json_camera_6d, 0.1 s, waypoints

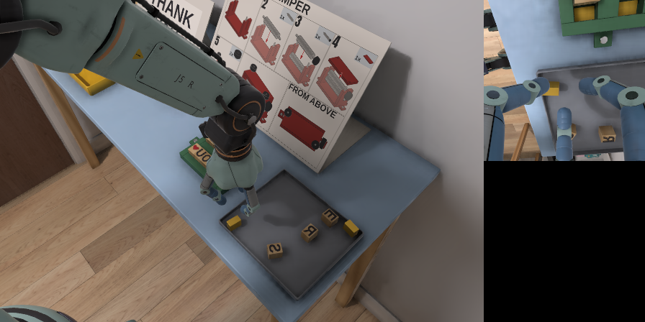R -10 70 735, 2 61 79, 100 -9 4, 38, tips 0 -27 146, 23 13 146, -23 13 147. Base. Camera 687, -3 -62 -79
{"arm": {"position": [-0.010, 0.070, 0.735], "rotation": [-0.097, -0.788, 0.608, 0.995, -0.091, 0.040], "gripper": 0.038, "thumb": [0.000, -0.027, 0.146], "index": [0.023, 0.013, 0.146], "middle": [-0.023, 0.013, 0.147]}, "base": [0.000, 0.000, 0.000]}

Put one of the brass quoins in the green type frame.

{"arm": {"position": [-0.010, 0.102, 0.716], "rotation": [-0.057, -0.782, 0.621, 0.998, -0.060, 0.016], "gripper": 0.038, "thumb": [0.000, -0.027, 0.146], "index": [0.022, 0.014, 0.146], "middle": [-0.022, 0.013, 0.147]}, "base": [0.000, 0.000, 0.000]}
